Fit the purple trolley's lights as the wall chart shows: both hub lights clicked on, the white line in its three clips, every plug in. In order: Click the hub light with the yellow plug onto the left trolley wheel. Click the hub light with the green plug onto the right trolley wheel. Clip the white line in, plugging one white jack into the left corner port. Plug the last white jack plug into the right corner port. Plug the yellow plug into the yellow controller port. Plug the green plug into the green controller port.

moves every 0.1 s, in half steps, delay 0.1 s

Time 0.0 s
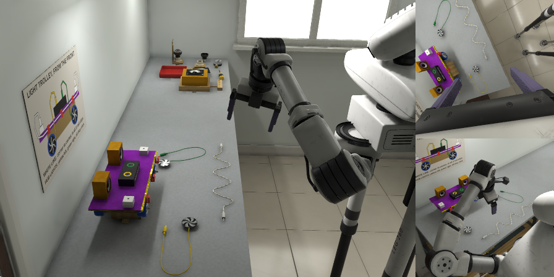C528 R535627506488597521596517476110e570613419

hold
B501497500
B505489500
B510479500
B513473500
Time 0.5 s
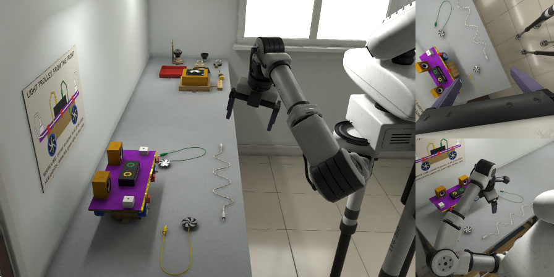C528 R534627507488597521596517476110e569613421

B512473500
B509479500
B504490500
hold
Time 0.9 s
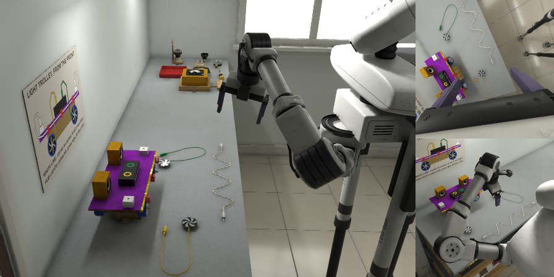C528 R528627518488597521596517476110e564613431

hold
hold
hold
hold
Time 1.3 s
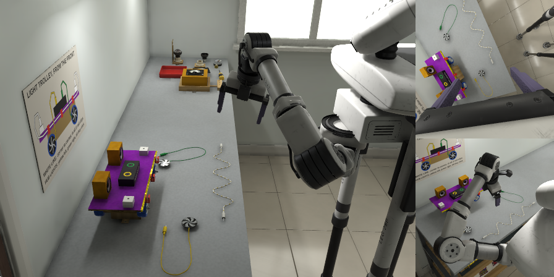C528 R528627518488597521596517476110e563613431

hold
hold
R502500502500502500500
R507500503503510497500e504500499
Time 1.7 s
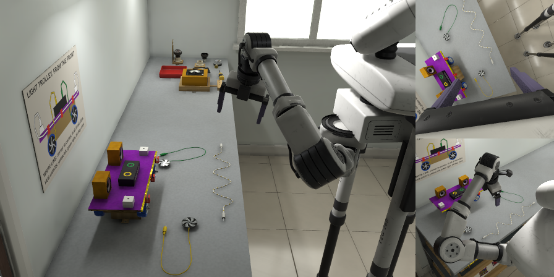C528 R528627518488597521596517476110e563613431

R514500507507520492500e507500496
R521498510510532490500e511498496
R526494515516542490500e515500493
R530490518522548489500e518500490
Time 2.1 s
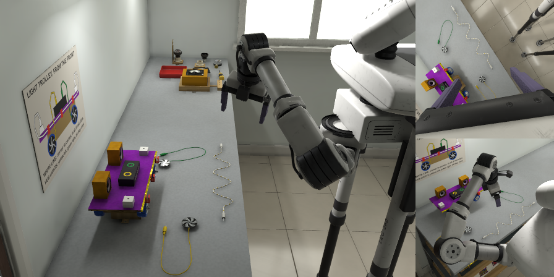C528 R531626520498596528590513459110e565613431

R533482520530552489500e520500490
R531474522535554492500e522500489
R529468520540552498500e521502491
R525464519543546501500e521502491
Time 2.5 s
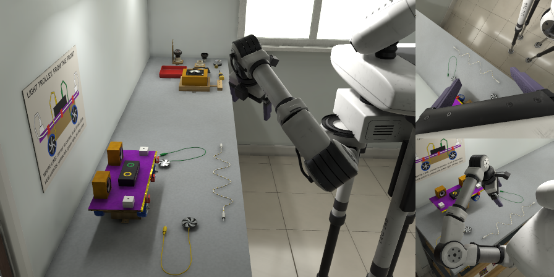C528 R538622524519586547570521432110e569612429

R518460517544540503500e521500491
R513462512540532506500e517502492
R508468509534524505500e515500495
R505474505526516505500e511500496
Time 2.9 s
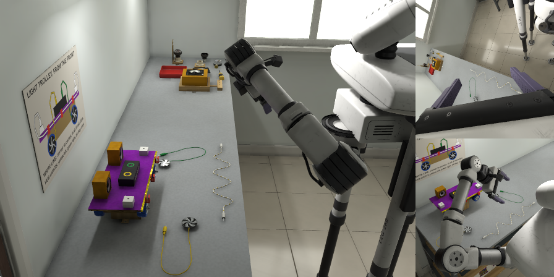C528 R542614527532570564549546426110e573613427

R503484503515510503500e506500499
hold
hold
hold
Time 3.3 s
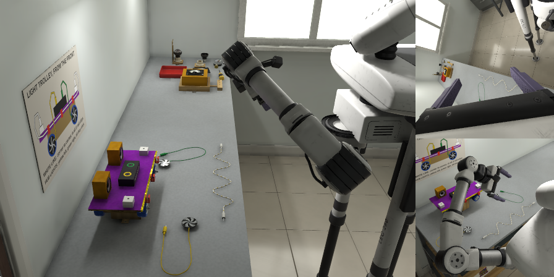C528 R542611528535564568543554427110e575613427

R500500500
Re471530496
Re440564495
Re425580502
Re424580510
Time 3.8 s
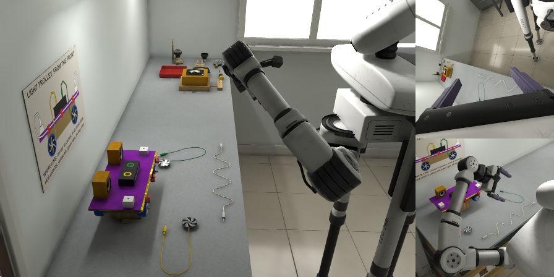C528 R542611528535564568543553427110e568619426

Re423576521
Re421574531
R500500502e426572536
Re426568546
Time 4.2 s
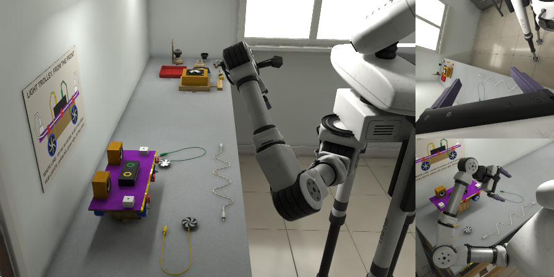C528 R542611528535565568543553427110e552636430

Re426562557
R500500500500500500500e429560562
Re435556569
R500500502502500498500e439550577
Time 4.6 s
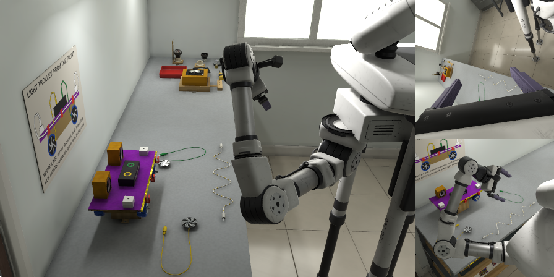C528 R542611528535565568543554427110e536649442

R500500502e442542584
Re449536585
Re461522574
hold
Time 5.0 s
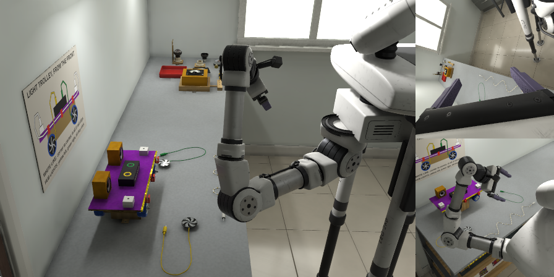C528 R542611528535564569543554428110e524659459

hold
hold
hold
hold
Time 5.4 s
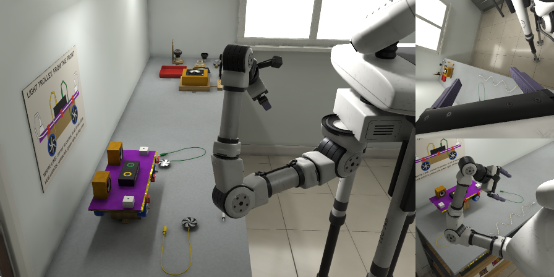C528 R542611528535564568543554428110e522661464

hold
R504496501502502500500
R511490502504506501500e493498514
R519482502507510503500e487496525
R527474500509516502500e484492532
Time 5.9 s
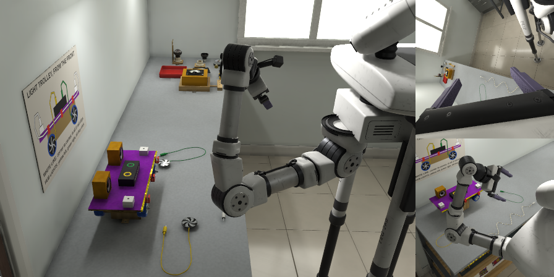C528 R544609528537563569541556428110e521660465

R535468499513520503500e482492541
R540464498515524503500e481492545
R545460492519528502500e479492556
R550456485521532504500e479486564
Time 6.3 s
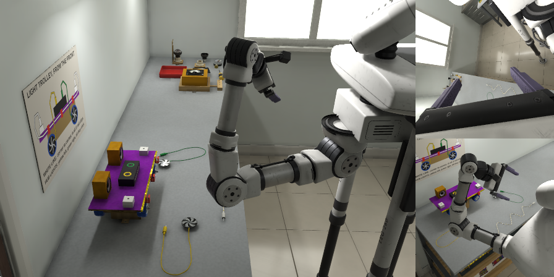C528 R552602528546557568528564428110e517658473

R554456476523536503500e480488570
R556456467525540503500e482486578
R554460456527544502500e484484589
R549464444529548500500e488484599
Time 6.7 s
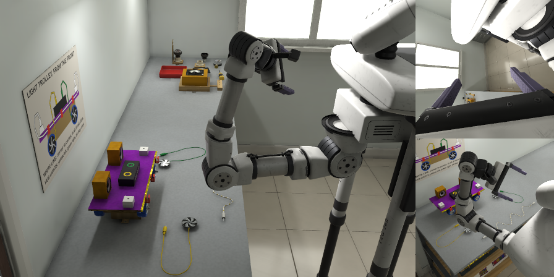C528 R563592522563546563507577436110e513655488

R543470434531552500500e494488604
R533480425531554500500e500486606
R521490416533558499500e507482609
R505500411533560499500e514486612
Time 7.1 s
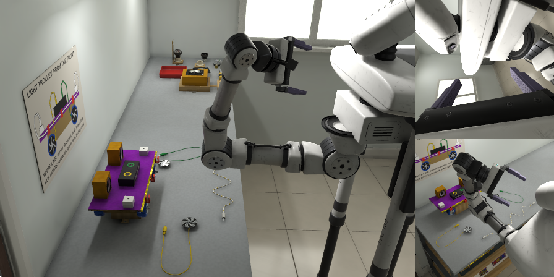C528 R571587506583534543486589457110e512652509

R487512411535562499500e521486610
R469526413534562497500e530486612
R452540420534562497500e541486614
R436552432534564497500e549486612
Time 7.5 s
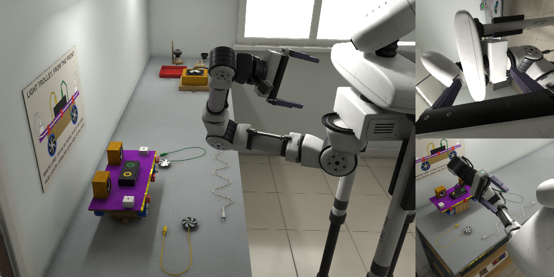C528 R567591487596525510476597491110e516649533

R423562445534564495500e556486607
R414572461534562495500e560482598
R410584480534560495500e567486594
R408590499531558493500e569490585
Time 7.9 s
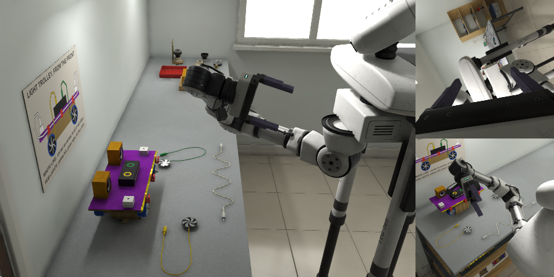C528 R550605477593524472483595526110e527646555

R408594518531554493500e574490580
R415594533529550492500e572488568
R424594545529548492500e572486560
R434592555527544492500e571492554
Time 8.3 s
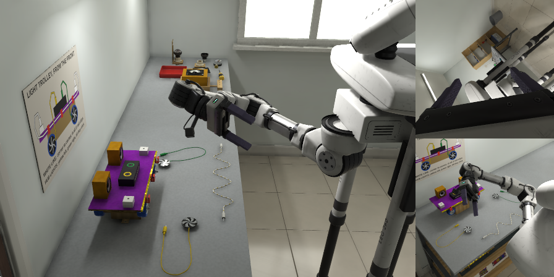C528 R533623480580527447502588547110e543644572

R446586561525538493500e567490545
R456580563521534491500e563488538
R466574560519530492500e556494531
R475562556517526492500e551494526
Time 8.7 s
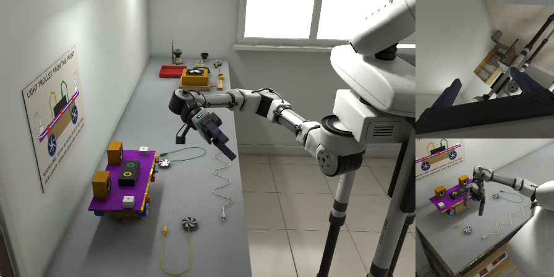C528 R521642493564533430524578558110e557642582

R484554550515522495500e541496520
R488542541511516496500e532496514
R492530530509512496500e527494511
R496520519505508497500e518494506
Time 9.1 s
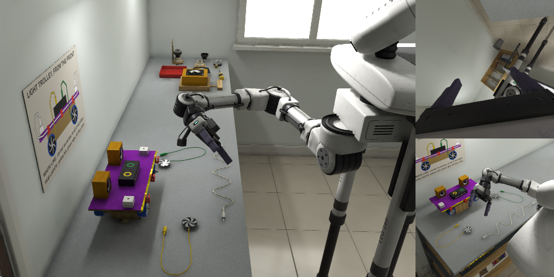C528 R517653504554537424538570561110e567642587

R500508508e507498503
hold
hold
hold
R500500500e500518502
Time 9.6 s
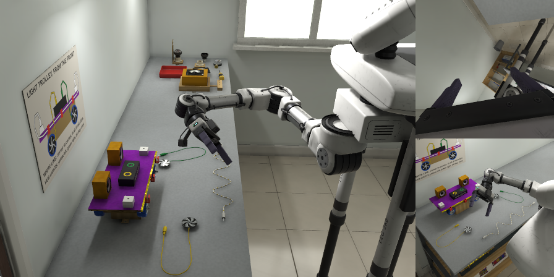C528 R516656507551538423541568561110e569641588

Re494550501
Re490566500
Re489572494
Re486570491
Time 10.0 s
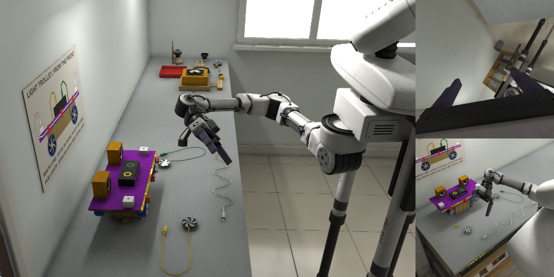C528 R516656507551538423541568561110e568650588

Re485568487
Re485564485
R500500500
hold
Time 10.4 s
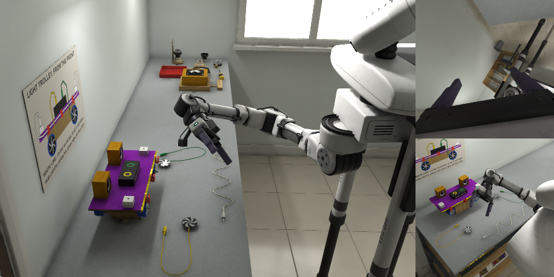C528 R516656507551539423541568561110e565664585

hold
R491518498511504496464
R479536496525510491500
R466552495534516489500
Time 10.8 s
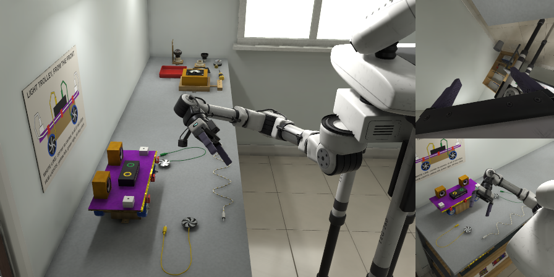C528 R516656507551539423541567562110e564664585

R460564494540522485500
R456574493546526484500
R454576494548530486500
R452576494546532486500
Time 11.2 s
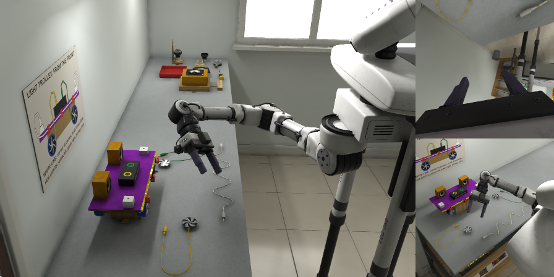C528 R507671505545556431558540570074e561657584

R452578494547534488500
R454582494545538490500e477470487
R456586493541538491500e476478485
R468590493530528496500e477498487
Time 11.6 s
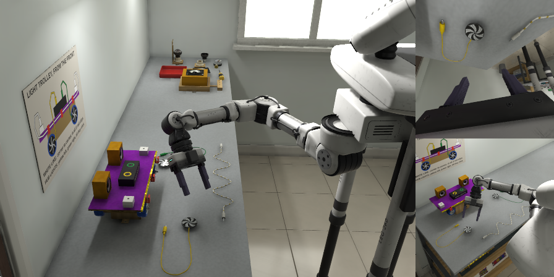C528 R497688504535574443578511561074e556649582

R482586494518516498500
R495568495508508500500
R501548496
R501524496
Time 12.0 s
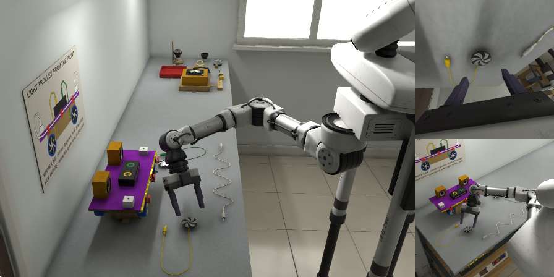C528 R492704503529582450586500550074e552650579

hold
hold
hold
R498520502
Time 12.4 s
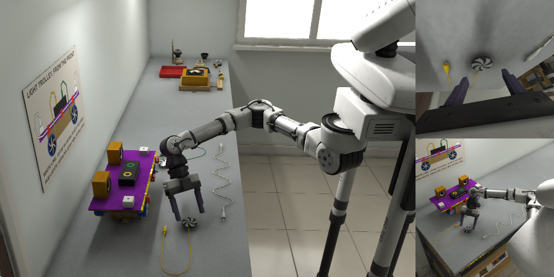C528 R492709502529582450587500550074e552652579

R498540500500502500500
R498540500
R500530500
R500516500
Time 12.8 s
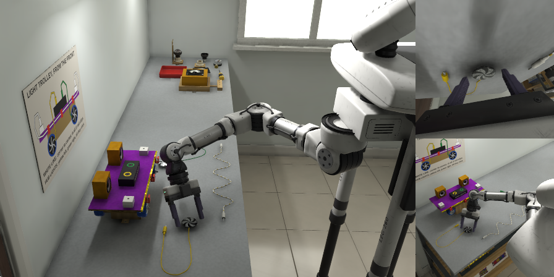C528 R492716502528582450587500549074e552655579

hold
hold
hold
R500500500500500500464
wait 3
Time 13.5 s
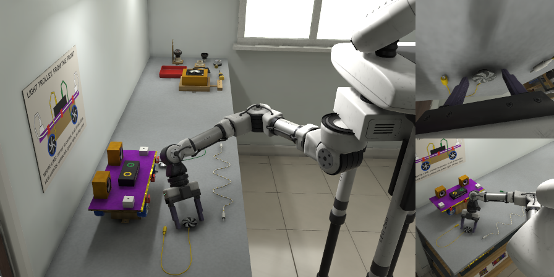C528 R492717502528582450587500549074e552656579

hold
hold
hold
hold
R498480500499498506500
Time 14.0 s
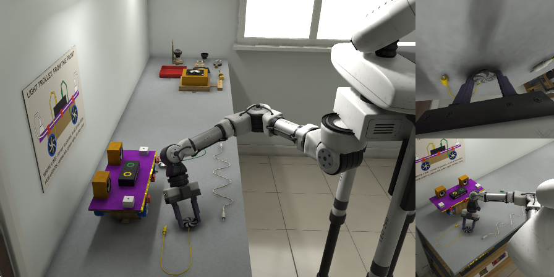C528 R492717502528582450587500549050e552656579

R494460499501494516500
R489464496502490530500
R487480495503486542500
R483488496507484550500
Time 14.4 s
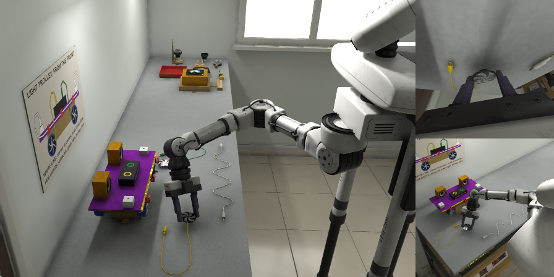C528 R490711502517586452583513554050e554652581

R480490494509482551500
R480490494513480552500e526488515
R483488496515480552500
R483486496519480549500
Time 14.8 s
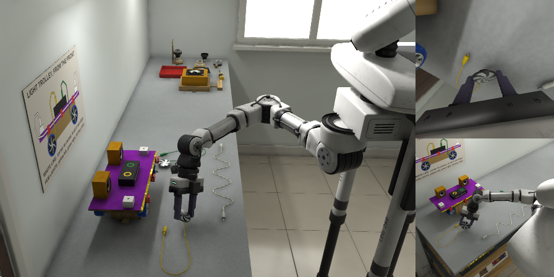C528 R486709501489591460564537567050e559649584

R481486498521480549500
R481488496525480548500
R483486496526482546500
R483486497530482545500
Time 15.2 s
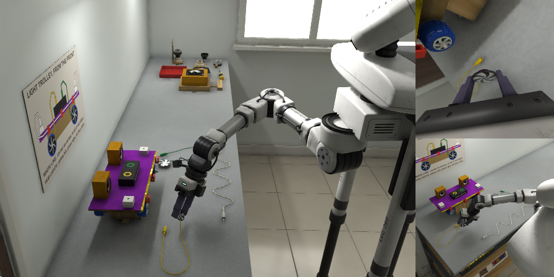C528 R482705500461588471537543582050e563643585

R483484497532484544500
R483484497534484542500
R483484497537486541500
R481484498539488539500
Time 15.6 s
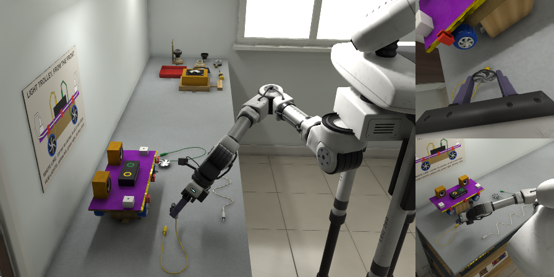C528 R479702499437577485514530594050e561639584

R479484498540488536500
R467488499537490531500
R455492499530494524500
R455500499515498513500
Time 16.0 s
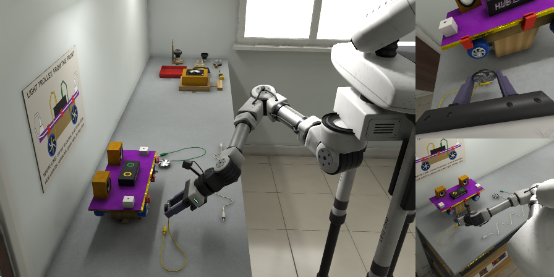C528 R474699498422562497502507600050e554638580

R463504500505500505500
R478502501e491498494
hold
hold
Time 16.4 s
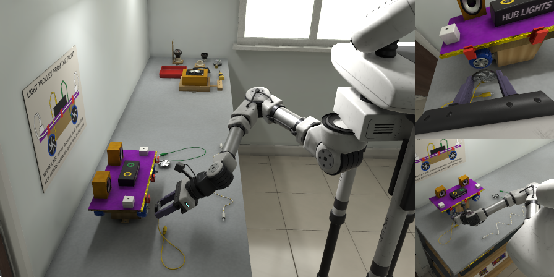C528 R466699498418557501501500600050e549639577

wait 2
R498498500
R496496499
R493496497
R493496497
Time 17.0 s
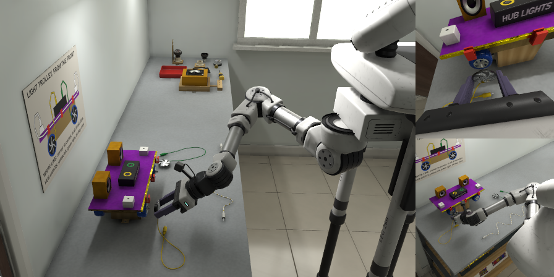C528 R466699498418557501501500600050e549639577

R491498498
R490500500
R490500500
R490500500
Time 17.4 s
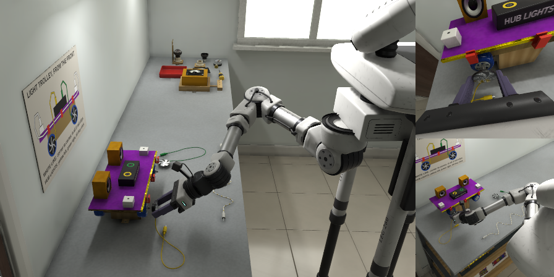C528 R464698498418557501501500600050e548639576

R489500498
R489500498
R486498501
R484498501
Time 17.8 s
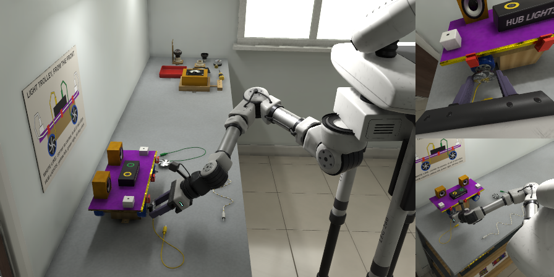C528 R462699498418558501501500600050e547639576

R482498502
R482498502
R486498501
R498500500
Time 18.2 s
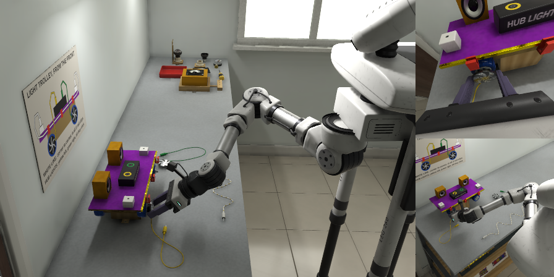C528 R461699498419558501501500600050e547639575

R498500500500500502500
hold
R498500500
hold
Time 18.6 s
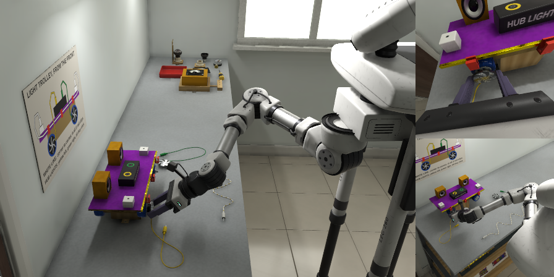C528 R461699498418558501501500600050e547639575

hold
R498498500500500500524
hold
hold
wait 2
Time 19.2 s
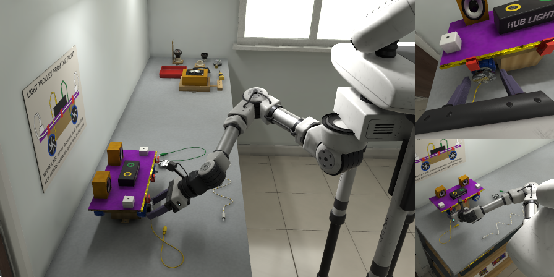C528 R460698498419558501501500600065e547639575

hold
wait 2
R523484503
R545470509504502501500
R551466530520506498500e520448506
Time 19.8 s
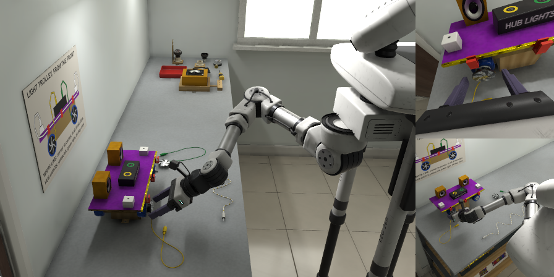C528 R462697498419558501501500600074e548639576

R547472555536510494500e512426491
R534482573547514490500e502424481
R522494583550516487500e495438477
R516498586552516483500e493472485
